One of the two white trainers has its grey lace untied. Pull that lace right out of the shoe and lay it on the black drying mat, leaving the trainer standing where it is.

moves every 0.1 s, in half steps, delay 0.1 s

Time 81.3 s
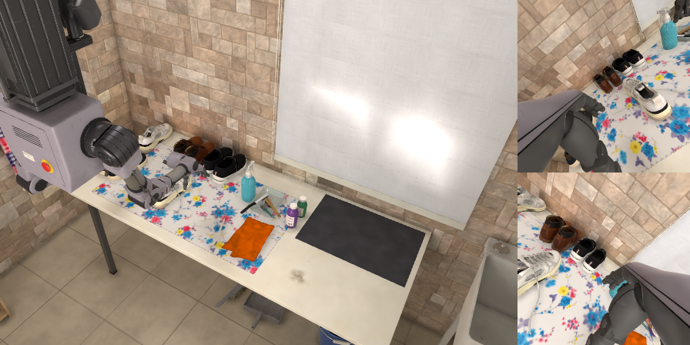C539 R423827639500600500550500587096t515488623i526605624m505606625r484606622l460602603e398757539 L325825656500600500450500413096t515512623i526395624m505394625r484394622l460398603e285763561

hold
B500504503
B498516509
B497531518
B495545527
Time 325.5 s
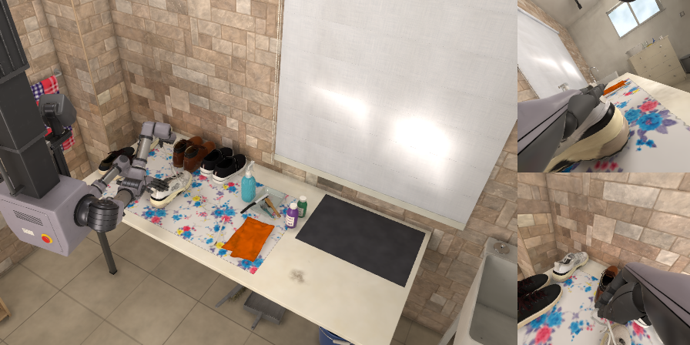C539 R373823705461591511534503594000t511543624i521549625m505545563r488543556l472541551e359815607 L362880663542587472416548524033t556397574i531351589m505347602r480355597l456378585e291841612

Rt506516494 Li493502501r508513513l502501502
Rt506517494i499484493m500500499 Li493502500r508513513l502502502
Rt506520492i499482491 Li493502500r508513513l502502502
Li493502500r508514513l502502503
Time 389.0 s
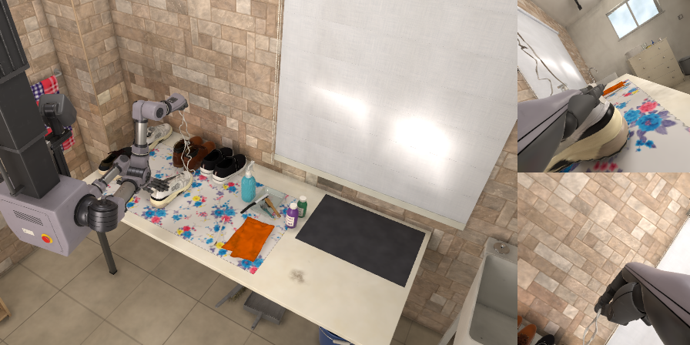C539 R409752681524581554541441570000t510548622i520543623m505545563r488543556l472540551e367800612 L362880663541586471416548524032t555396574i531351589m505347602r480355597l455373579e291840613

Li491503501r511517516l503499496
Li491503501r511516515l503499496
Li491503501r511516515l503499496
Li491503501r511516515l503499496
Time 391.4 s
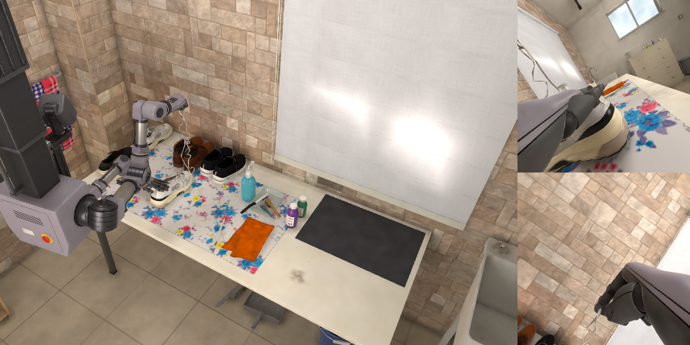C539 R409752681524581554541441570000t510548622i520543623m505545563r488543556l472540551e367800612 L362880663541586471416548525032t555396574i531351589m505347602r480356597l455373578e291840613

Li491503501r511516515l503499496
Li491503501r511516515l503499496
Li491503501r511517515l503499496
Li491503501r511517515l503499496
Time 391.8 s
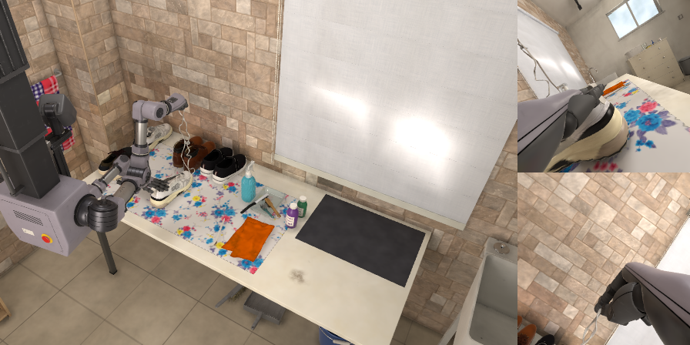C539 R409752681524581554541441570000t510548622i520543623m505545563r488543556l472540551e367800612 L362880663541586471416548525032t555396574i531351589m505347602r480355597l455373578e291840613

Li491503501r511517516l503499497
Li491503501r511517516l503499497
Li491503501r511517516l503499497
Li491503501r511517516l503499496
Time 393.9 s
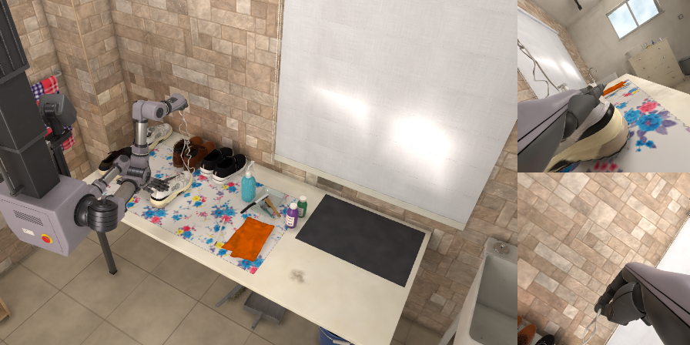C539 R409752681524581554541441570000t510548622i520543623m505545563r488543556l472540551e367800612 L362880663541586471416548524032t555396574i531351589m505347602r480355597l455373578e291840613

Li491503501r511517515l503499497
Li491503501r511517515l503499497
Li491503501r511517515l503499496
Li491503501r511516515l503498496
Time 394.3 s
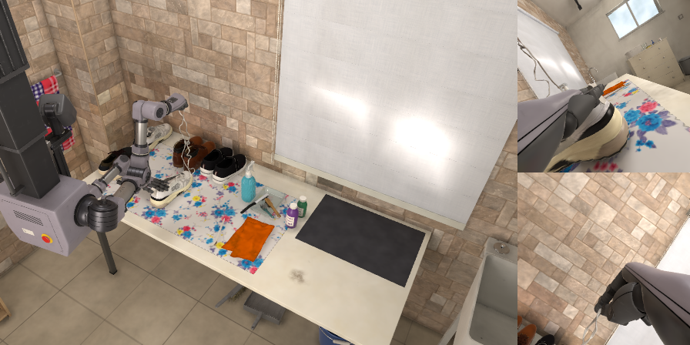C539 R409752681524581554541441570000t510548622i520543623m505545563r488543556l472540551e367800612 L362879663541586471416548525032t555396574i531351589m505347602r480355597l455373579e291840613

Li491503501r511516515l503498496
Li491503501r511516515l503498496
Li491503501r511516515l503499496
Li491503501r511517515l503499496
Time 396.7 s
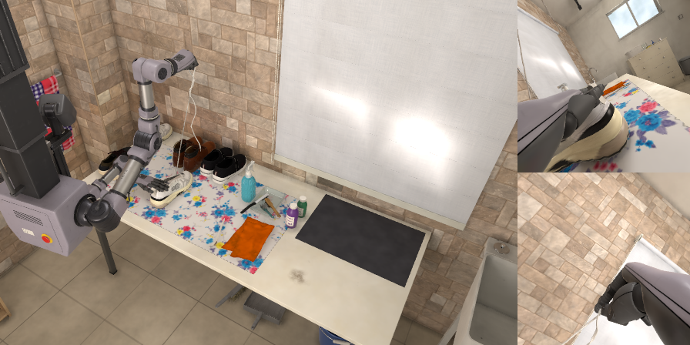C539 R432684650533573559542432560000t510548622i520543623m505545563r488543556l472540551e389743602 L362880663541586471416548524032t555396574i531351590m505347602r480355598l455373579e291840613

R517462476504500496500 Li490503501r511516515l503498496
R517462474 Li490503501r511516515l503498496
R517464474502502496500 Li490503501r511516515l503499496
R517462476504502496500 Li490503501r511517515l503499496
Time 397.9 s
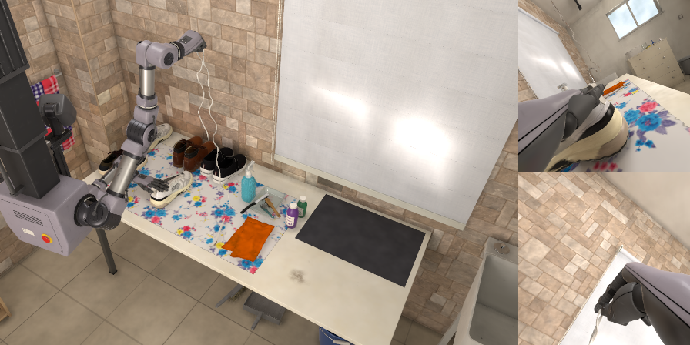C539 R443658635537567564539426555000t510548622i520542623m505545563r488543556l472540551e391719583 L362880663541586471416548525032t555396574i531351589m505347602r480355597l455373578e291840613

Li490503501r511516515l503499497
Li490503501r511517515l503499496
Li490503501r511517515l503498496
Li490503501r511517515l503498496
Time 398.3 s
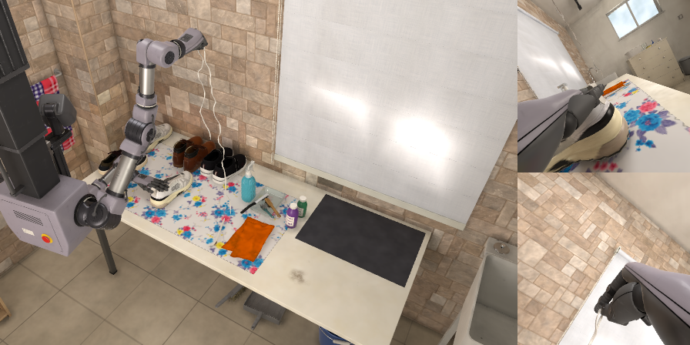C539 R444656634537567565539426555000t510548622i520542623m505545563r488543556l472540551e391717581 L362880663541586471416548525032t555396574i531351589m505347602r480355597l455373579e291840613

Li490503501r511516515l503498496
R500500500 Li490503501r511517516l503499496
Li490503501r511516516l503499496
Li490503501r511517516l503499496
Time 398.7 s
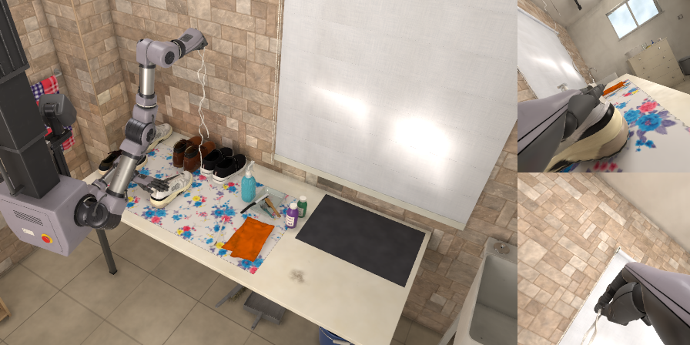C539 R444656634537567565539426555000t510548622i520542623m505545563r488543556l472540551e391717581 L362880663541586471416548525032t555396574i531351589m505347602r480355597l455373578e291840613

Li490503501r511517515l503499496
Li490503501r511517515l503499496
Li490503501r511516515l503499497
Li490503501r511516515l503499497
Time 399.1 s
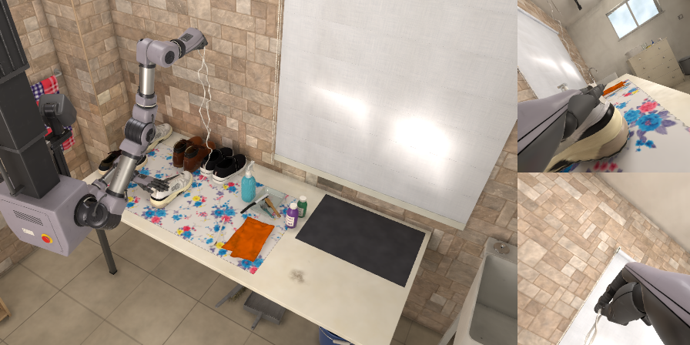C539 R444656634537567565539426555000t510548622i520542623m505545563r488543556l472540551e391717581 L362880663541586471416548525032t555396574i531351590m505347602r480355598l455373578e291840613

Li490503501r511516515l503499497
Li490503501r511516515l503499496
Li490503501r511517515l503498496
Li490503501r511517515l503498496
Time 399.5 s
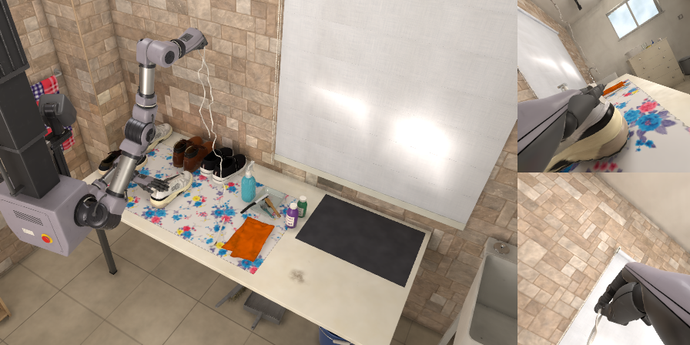C539 R444656634537567565539426555000t510548622i520542623m505545563r488543556l472540551e391717581 L362880663541586471416548525032t555396574i531351590m505347602r480355597l455373579e291840613

Li490503501r511517515l503498496
Li490503501r511516515l503499496
Li490503501r511516515l503499496
Li490503501r511516515l503499496
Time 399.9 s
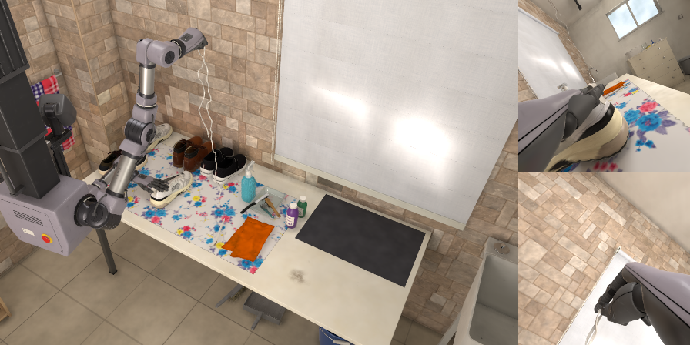C539 R444656634537567565539426555000t510548622i520542623m505545563r488543556l472540551e391717581 L362880663541586471416548525032t555396574i531351590m505347602r480355597l455373578e291840613

Li490503501r511516515l503499496
Li490503501r511516515l503499496
Li490503501r511517516l503499497
Li490503501r511517516l503499497
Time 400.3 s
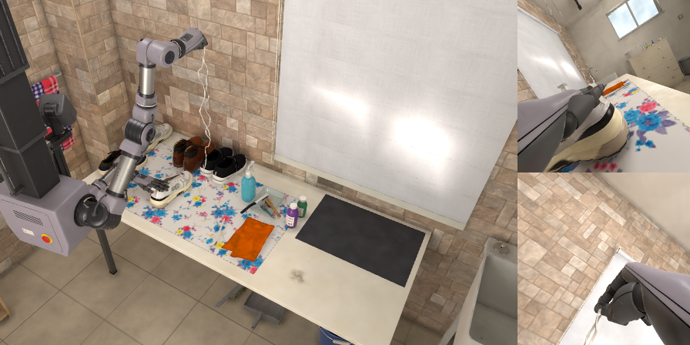C539 R444656634537567565539426555000t510548622i520542623m505545563r488543556l472540551e391717581 L362880663541586471416548525032t555396574i531351589m505347602r480355597l455373578e291840613

Li490503501r511517516l503499497
Li490503501r511517515l503499496
Li490503501r511517515l503498496
Li490503501r511517515l503498496
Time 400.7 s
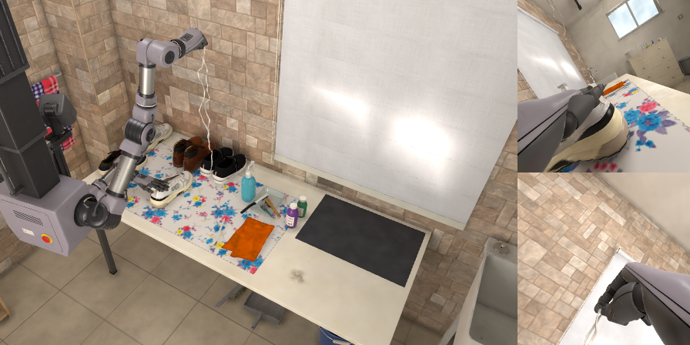C539 R444656634537567565539426555000t510548622i520542623m505545563r488543556l472540551e391717581 L362880663541586471416548525032t555396574i531351590m505347602r480355597l455373579e291840613

Li490503501r511516515l503498496
Li490503501r511516515l503499496
Li490503501r511516515l503499496
Li490503501r511516516l503499496
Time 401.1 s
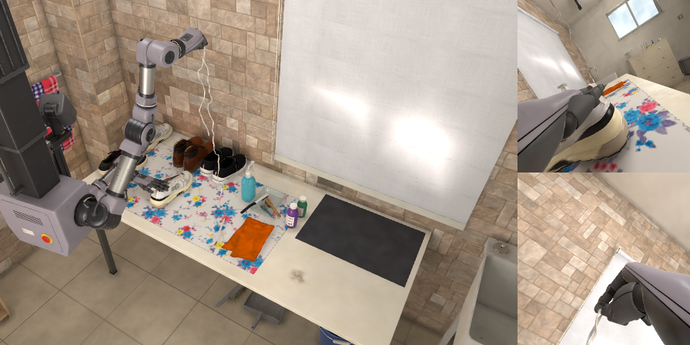C539 R444656634537567565539426555000t510548622i520542623m505545563r488543556l472540551e391717581 L362880663541586471416548525032t555396574i531351589m505347602r480355597l455373578e291840613

Li490503501r511517516l503499496
Li490503501r511517516l503499496
Li490503501r511517515l503499496
Li490503501r511517515l503499496
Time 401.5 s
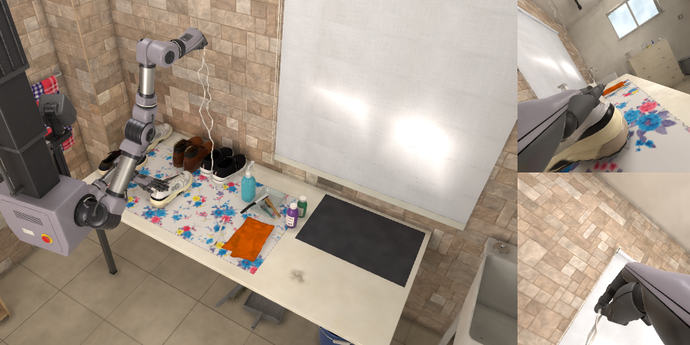C539 R444656634537567565539426555000t510548622i520542623m505545563r488543556l472540551e391717581 L362880663541586471416548525032t555396574i531351590m505347602r480355598l455373578e291840613

Li490503500r511516514l503499496
Li490503500r511516515l503499496
Li490503501r511516515l503499496
Li490503501r511516515l503499496
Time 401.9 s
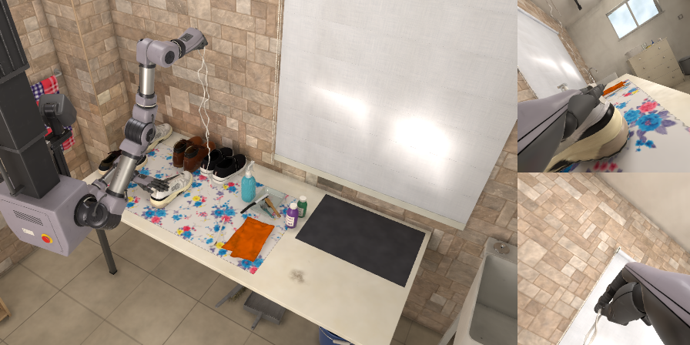C539 R444656634537567565539426555000t510548622i520542623m505545563r488543556l472540551e391717581 L362880663541586471416548525032t555396574i531351589m505347602r480355597l455373578e291840613

Li490503501r511516515l503499497
Li490503501r511516515l503499497
Li490503501r511516515l503499497
Li490503501r511516515l503499496
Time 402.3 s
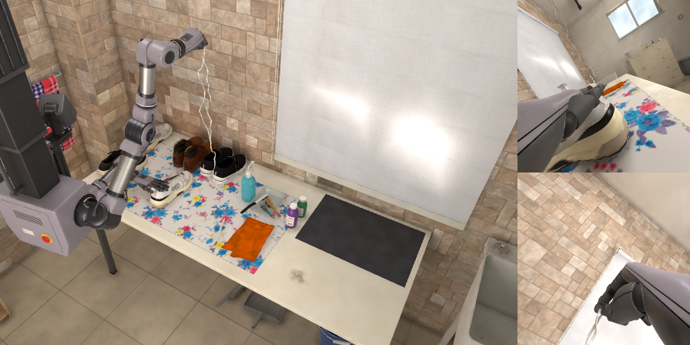C539 R444656634537567565539426555000t510548622i520542623m505545563r488543556l472540551e391717581 L362880663541586471416548525032t555396574i531351589m505347602r480355597l455373579e291840613

Li490503501r511517515l503498496
Li490503501r511517515l503498496
Li490503500r511517515l503498496
Li490503500r511516515l503499496
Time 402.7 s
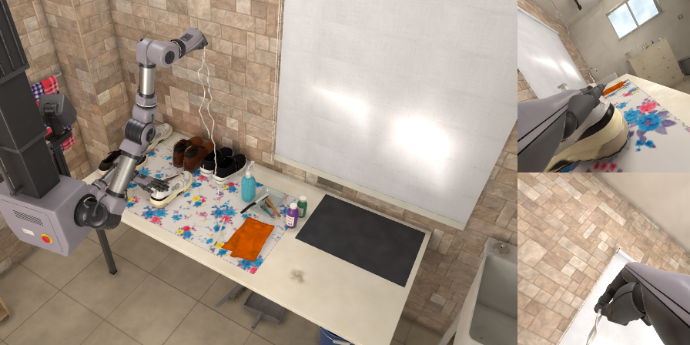C539 R444656634537567565539426555000t510548622i520542623m505545563r488543556l472540551e391717581 L362880663541586471416548525032t555396574i531351590m505347602r480355597l455373578e291840613

Li490503500r511516515l504499496
Li490503500r511516515l504499496
Li490503501r511516515l504499496
Li490503501r511516516l504499497
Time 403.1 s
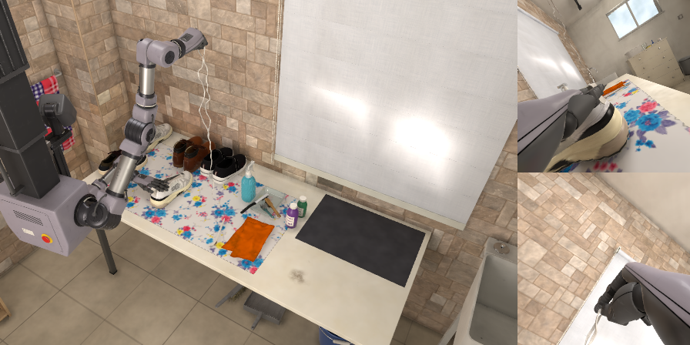C539 R444656634537567565539426555000t510548622i520542623m505545563r488543556l472540551e391717581 L362880663541586471416548525032t555396574i531351589m505347602r480355597l455373578e291840613

Li490503501r511517516l504499497
Li490503501r511517516l504499497
Li490503500r511516515l503498496
Li490503500r511516515l503498496
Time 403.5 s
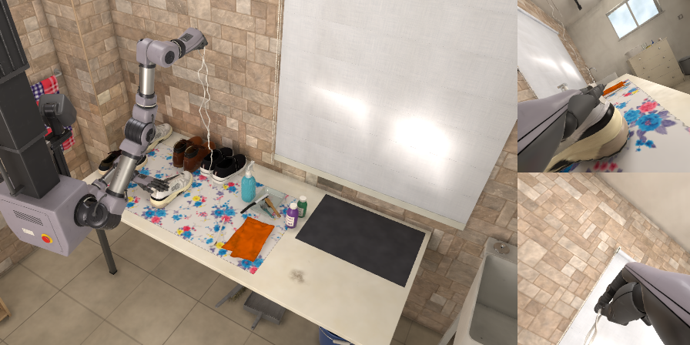C539 R444656634537567565539426555000t510548622i520542623m505545563r488543556l472540551e391717581 L362880663541586471416548525032t555396574i531351590m505347602r480355598l455373579e291840613

Li490503500r511516515l503498496
Li490503501r511516514l504499496
Li490503501r511515514l504499496
Li490503500r511516515l504499496
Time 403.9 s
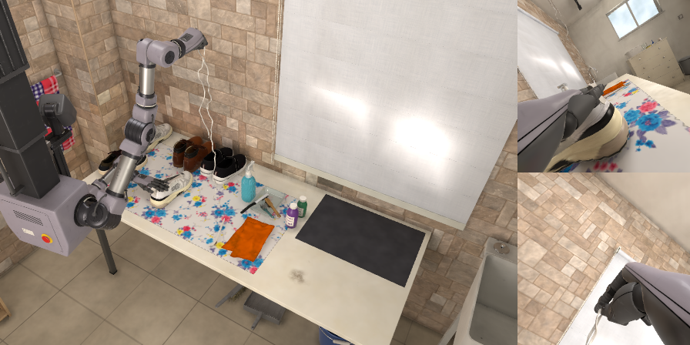C539 R444656634537567565539426555000t510548622i520542623m505545563r488543556l472540551e391717581 L362880663541586471416548525032t555396574i531351589m505347602r480355598l455373579e291840613

Li490503500r511516515l504499496
Li490503500r511516515l504499496
Li490503501r511516515l504499496
Li490503501r511516515l504499496
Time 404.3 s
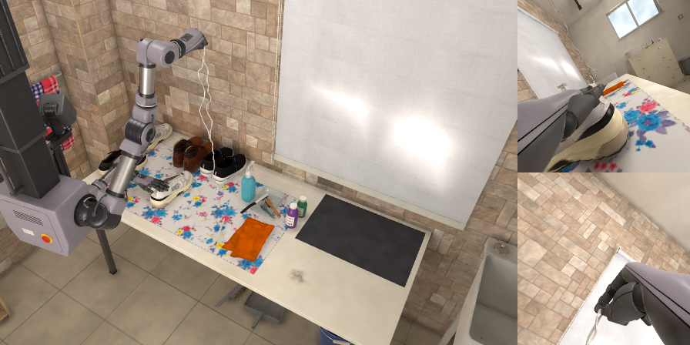C539 R444656634537567565539426555000t510548622i520542623m505545563r488543556l472540551e391717581 L362880663541586471416548525032t555396574i531351589m505347602r480355597l455373579e291840613

Li490503501r511516515l504499496
Li490503501r511516515l504499496
Li490503501r511516515l504499496
Li490503501r511516515l504499496
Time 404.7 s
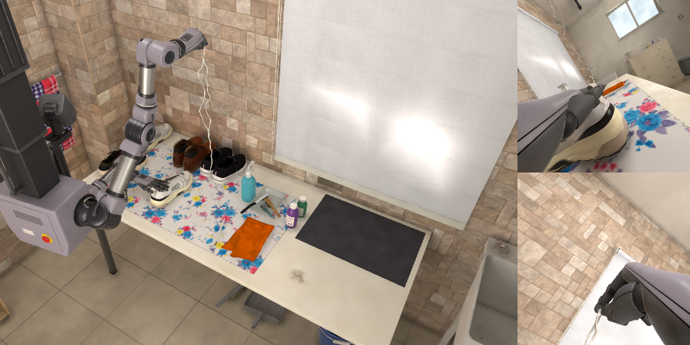C539 R444656634537567565539426555000t510548622i520542623m505545563r488543556l472540551e391717581 L362880663541586471416548525032t555396574i531351589m505347602r480355597l455373579e291840613

Li490503500r511517515l504499496
Li490503500r511517515l504499496
Li490503501r511517515l504499496
Lt495499501i490503501r511516515l504499496
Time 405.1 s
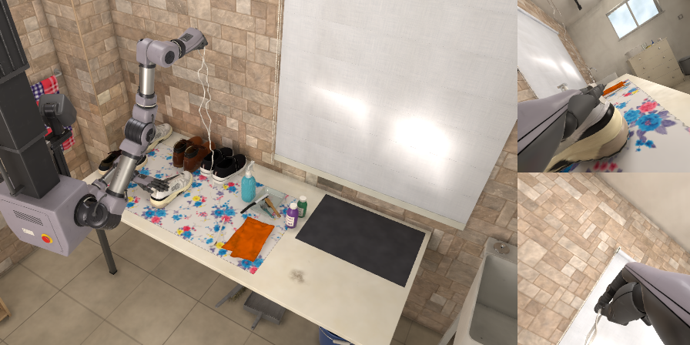C539 R444656634537567565539426555000t510548622i520542623m505545563r488543556l472540551e391717581 L362880663541586471416548525032t555396574i531351589m505347602r480355597l455373579e291840613

Li490503500r511516515l504499496
Li490502500r511516515l504499496
Li490502500r511516515l504499496
Li490502500r511516515l504499496
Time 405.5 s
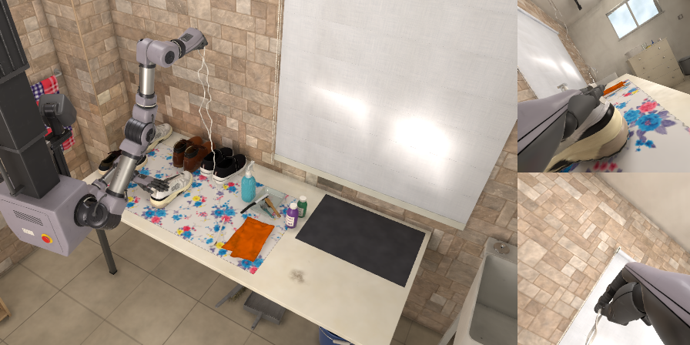C539 R444656634537567565539426555000t510548622i520542623m505545563r488543556l472540551e391717581 L362880663541586471416548525033t555397575i531351590m505347602r480355597l455373579e291840613

Li490502500r511516515l504499496
Lt496498499i490502500r511517515l504499496
Li490502500r511517516l504499496
Li490502500r511517516l504499496
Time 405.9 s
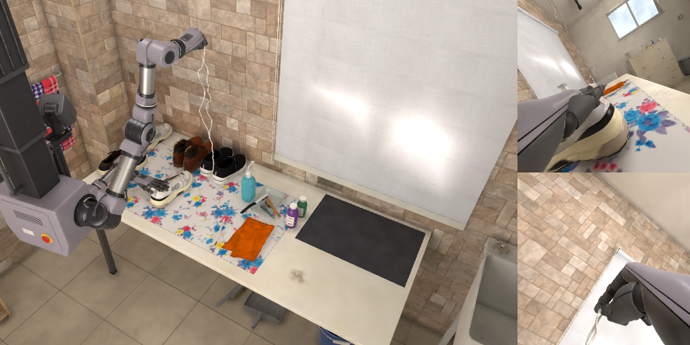C539 R444656634537567565539426555000t510548622i520542623m505545563r488543556l472540551e391717581 L362880663541586471416548525033t555397575i531351589m505347602r480355597l455373579e291840613

Li490503500r511516515l504499496
Li490503501r511517515l504499496
L493510489i490503501r511517516l504499496
L493486491i490503500r511517515l504499496
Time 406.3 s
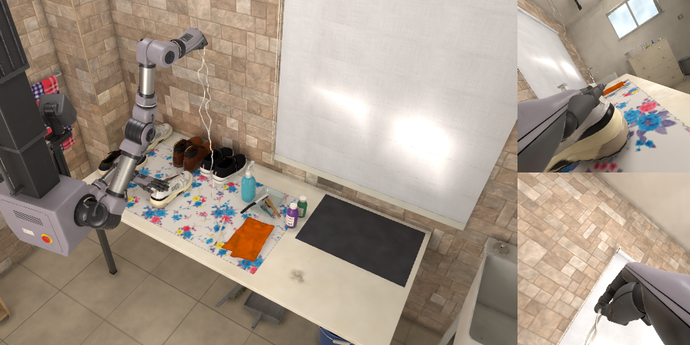C539 R444656634537567565539426555000t510548622i520542623m505545563r488543556l472540551e391717581 L362879663541586471416548525032t555396574i531351590m505347602r480356598l455373579e291840613

L493462491499502512500t495498500i490502499r511516515l503500499
L492442495i490500497r511513512l501502503
L482430496498502504500t501500500i494499497r510509508l501502504
L471426493496500498500t504501500i498501500r503492494
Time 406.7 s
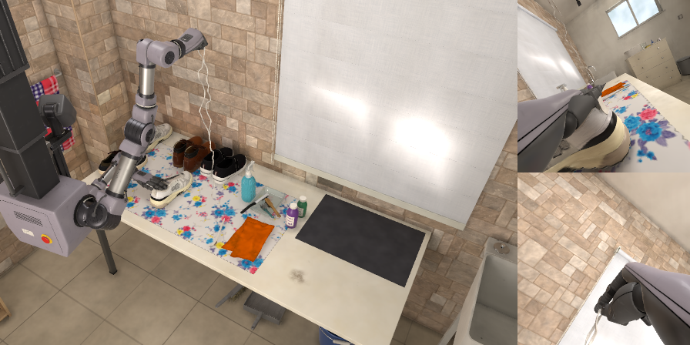C539 R444656634537567564539426555000t510548622i520542623m505545563r488543556l472540551e391717580 L361872662537588470414545525029t551395574i530355595m505347602r482371612l455375581e292840612

L453422487497500492500i499501500r500487489
L442414482495500489500t502501500i500501500r499487488l500501501
L434414481495496487500t501501500i500499498r499493493
L428418476500492486500i500501500r499494494l500502502
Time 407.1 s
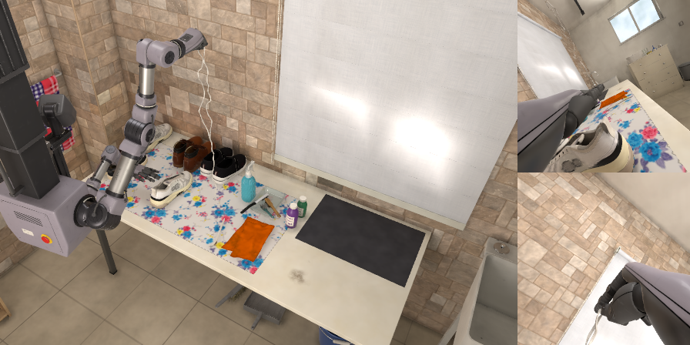C539 R444656634537567564539426555000t510548622i520542623m505545563r488543556l472540551e391717580 L353856660542585469416549523028t555396574i530359600m505347602r481361604l455376583e288844610

L421424469502490486500t501500500i500501500
L417428467504488486500i500497496
L417430467504486484500
L417430465506486485500
